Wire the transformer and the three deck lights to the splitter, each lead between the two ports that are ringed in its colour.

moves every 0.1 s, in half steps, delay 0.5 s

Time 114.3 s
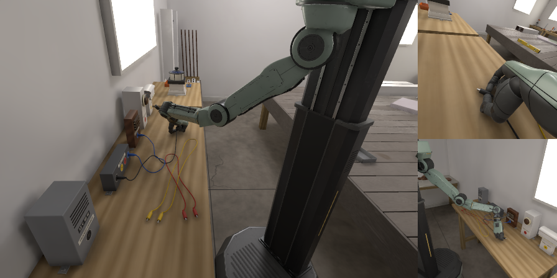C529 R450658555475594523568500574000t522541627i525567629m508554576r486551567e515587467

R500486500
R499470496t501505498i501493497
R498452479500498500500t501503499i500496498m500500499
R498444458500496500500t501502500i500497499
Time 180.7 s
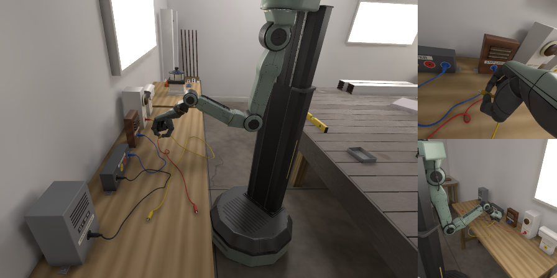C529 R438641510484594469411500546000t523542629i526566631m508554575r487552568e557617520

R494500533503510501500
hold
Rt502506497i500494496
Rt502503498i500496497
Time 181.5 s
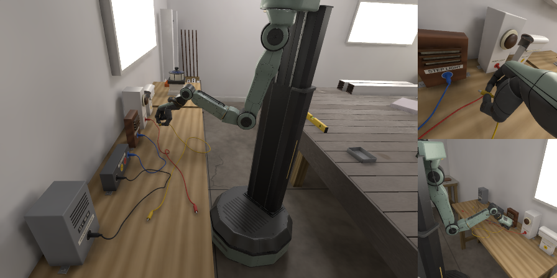C529 R433641541477594475426500568000t523542629i526566631m508554575r487552568e551616523

R480498603500526500500
R479500604500528500500t500505498i500495497
R479500601500528500500t500506498i501494497
R482500602502528499500t500507498
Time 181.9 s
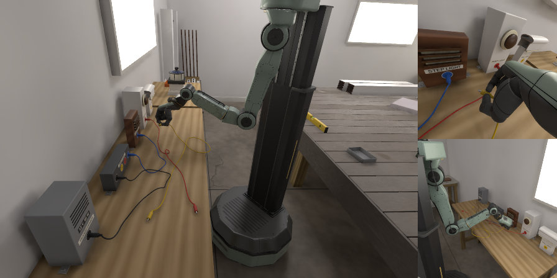C529 R432641542476594476428500569000t524541628i525566631m508554576r487552568e550616524

R482500602503528501500t501508497i502493496
R479500601501526502500t501509496i501492495
R479500601500526500500i501491495
R480502603502528499500
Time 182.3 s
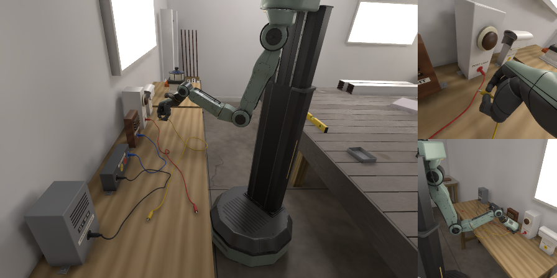C529 R428641564472594480443501582000t524541628i525566631m508554576r487552568e542614529

R479506601503528501500
R481510600503528501500
R482518597503526501500
R480524588502524499500
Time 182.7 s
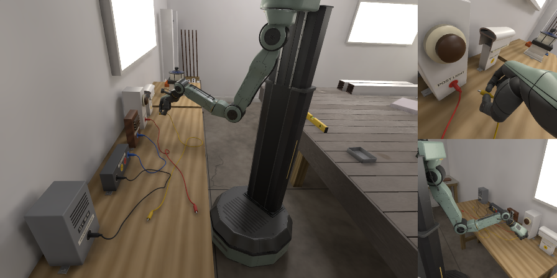C529 R424641587468594485460501592000t524541629i525566631m508554576r487552568e532610537

R485524571500520500500
R491518550501516502500
R495510525
hold
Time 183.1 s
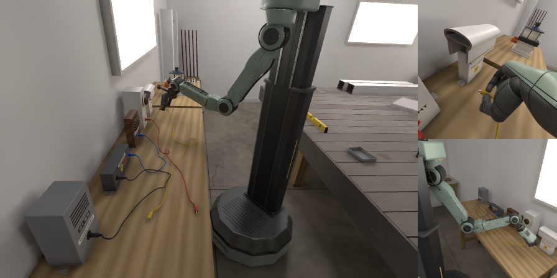C529 R420643610466594492480501598000t524541629i525566631m508554576r487552568e522603546

R500498500t501508497i502493496
Rt500505498i501495497m500500499
Rt500504498i501496498
Rm500499500
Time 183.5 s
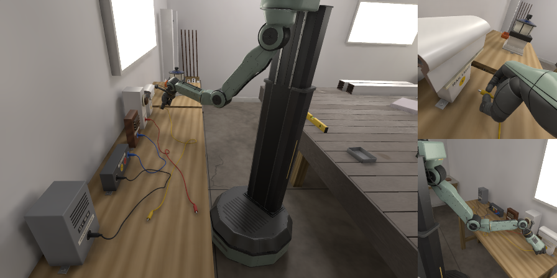C529 R417648625466594497493501600000t524541629i525566631m508554576r487552568e516598552

hold
Rm500500501
hold
hold
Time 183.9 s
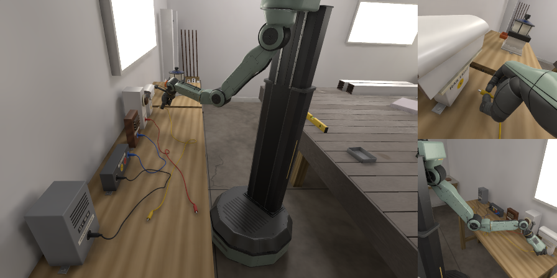C529 R417648625466594497493500600000t523541629i525566631m508554576r487552568e516598552

hold
hold
R483500497501500497500
R466502496501498494500
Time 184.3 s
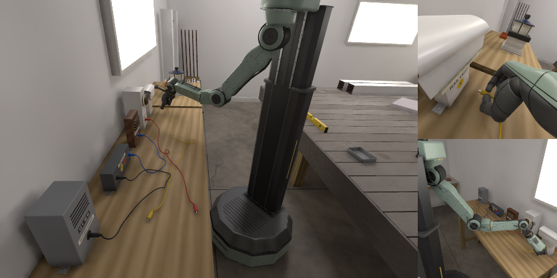C529 R417648625465594497493500600000t523541629i525566631m508554576r487552568e516598552

R459502497502496492500i501495497
R459502497502498492500
R463498496t501505498
R472498498t501506498i501494497
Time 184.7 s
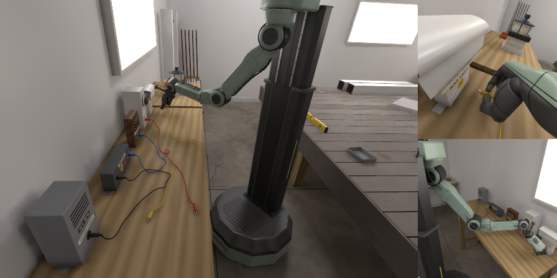C529 R417648625466594497493500600000t523541629i525566631m508554576r487552568e515597552

R482500498t501505498i501495497
R487498499t500504498
R493498500
R493500500
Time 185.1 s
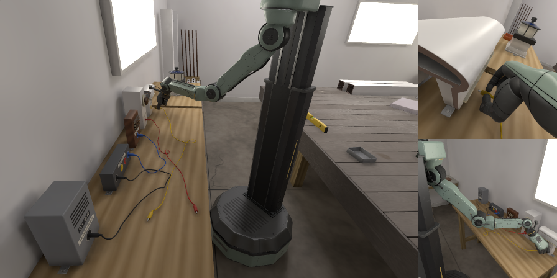C529 R408648624471596498492500600000t523541629i525566631m508554576r487552568e505588554

R493500497t501506498
R493500497i501494497
Rm500500499
Rt502507497
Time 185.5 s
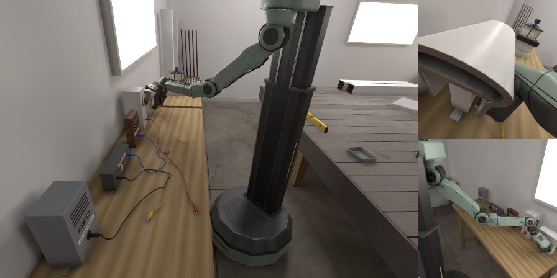C529 R404648624471596498492500600000t523541629i525566631m508554576r487552568e503585555

Ri501493496
Rt502508496i501492495
Rt502509496i501491495
hold
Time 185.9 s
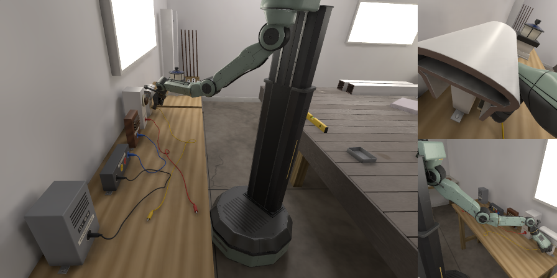C529 R403649624471596498492500600000t523541629i525566631m508554576r487552568e502584555

hold
hold
hold
hold
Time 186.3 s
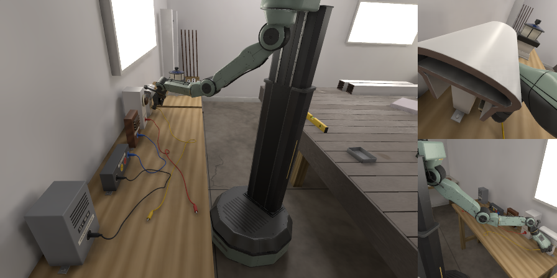C529 R403649624471596498492500600000t523541629i525566631m508554575r487552568e502584555

hold
hold
hold
R497498499t503516492i503485491m500500502r500499501
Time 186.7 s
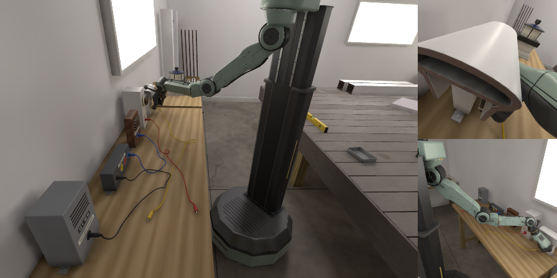C529 R403648624471596498492500600000t523541629i525566631m508554575r487552568e502584555

R493498497t504525485i505478484
R491498497t505528482i506475481m500500501
R487498495t505529482i506474481
R486498493t505528482i506474481m500500499r500501499
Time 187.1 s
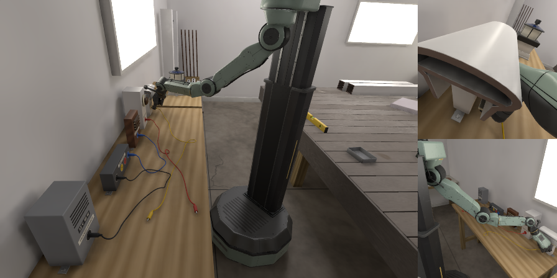C529 R403648624471596498492500600000t523541629i525566631m508554575r487552568e502584555

R486498493
R483498492
R480498492
R477498491t504528482
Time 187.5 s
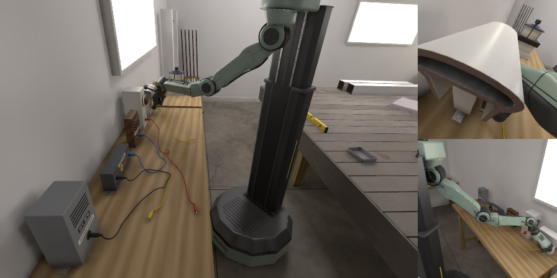C529 R402648624471596498492500600000t523542629i525566631m508554577r487551568e501583555

R474496491
R473496489
R470496489
R468496488
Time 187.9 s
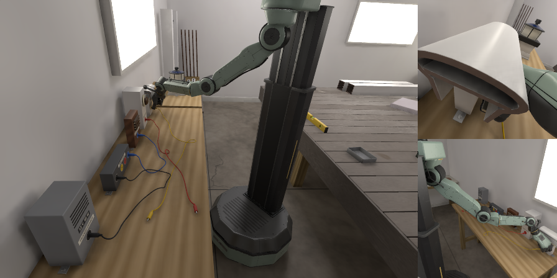C529 R402648624471596498492500600000t523542629i525566631m508554576r487552568e500583556

hold
hold
hold
hold
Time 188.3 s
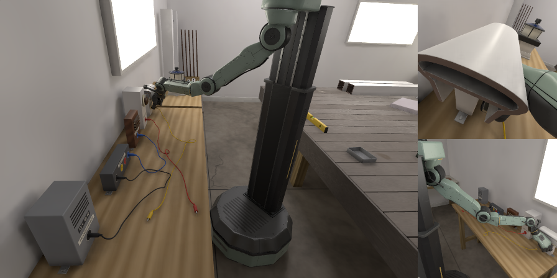C529 R401648624468595498493500600000t522543629i524567631m508554576r487552568e500583556

hold
hold
hold
hold
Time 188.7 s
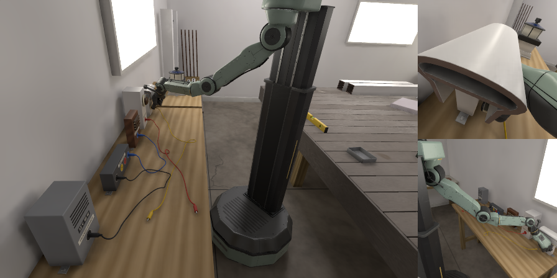C529 R401648624467594497493500600000t521543629i524567632m508554576r487552568e501583555

R469496487
hold
hold
R486498493
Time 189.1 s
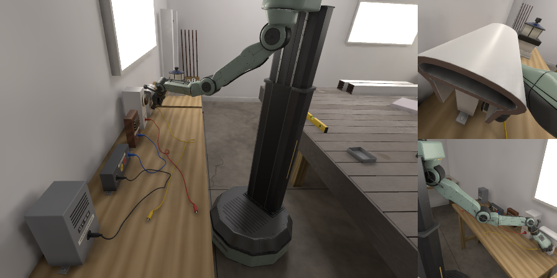C529 R401648624467594497493500600000t521543629i524567632m508554576r487552568e501583555

R499500496
R503500498502498489500
R506500498
R506500498
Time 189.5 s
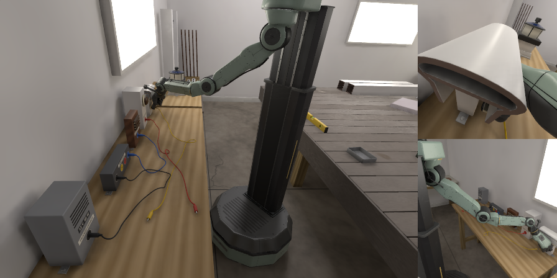C529 R401648624467594497493500600000t521543629i524567632m508554576r487552568e501583555

R504500499
hold
hold
hold
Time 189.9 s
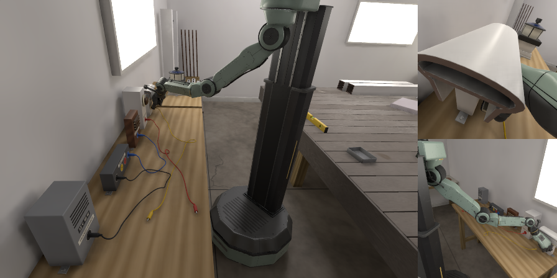C529 R401648623467595497492500600000t522543629i524567632m508554576r487552568e502585555

R503500501501500497500t502522486i505478484
R500500500500500500500t501509495i502491495
Rt500499500i500500501
Ri500501500
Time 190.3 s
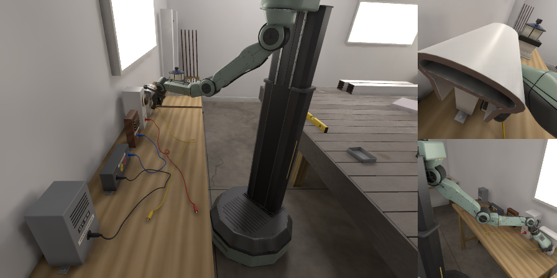C529 R401648624469595497491500600000t523543629i524567632m508554576r487552568e502584555

R509490499t500499500
R519480499i500502500
R534474501500500500500t500498500i499503500
R547472502499500503500t500495499i499507499m500499505r500498504
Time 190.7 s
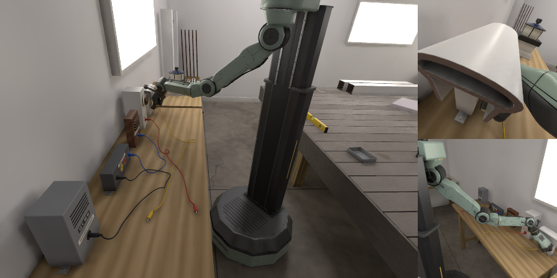C529 R401648624468595497492500600000t523543629i525567632m508554576r487552568e502585555

R548478503499500503500t500492500i499509499m500498508r500499506
R538486503499500503500t499495500m500498509r500499506
R520494501m500500507r500499507
Rm500501505
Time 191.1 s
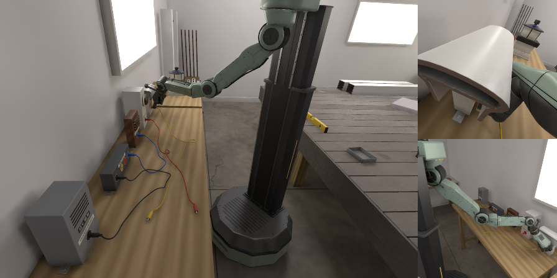C529 R404645624469595497492500600001t523541629i525568632m508554576r487552568e506589554

R500500500m499501504r500498505
hold
hold
hold
